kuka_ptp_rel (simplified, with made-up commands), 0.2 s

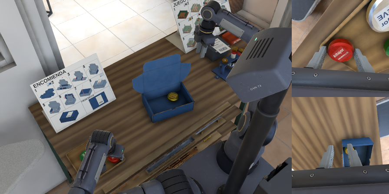R joints 51 50 86 74 -64 102 -53, 513 -334 226, 2 11 -99, -97 26 1, 30. L joints 73 65 83 123 -85 71 -2, 397 249 28, 16 -20 -97, 77 64 0, 62. Torso joints 539. Base. Camera -222 480 1150, 55 -36 -76, -59 -81 -3

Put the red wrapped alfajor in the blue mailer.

L: PTP_REL {A1 0.00, A2 -0.03, A3 0.02, A4 -0.10, A5 0.11, A6 0.05, A7 -0.12}
L: GRIP(61.0)
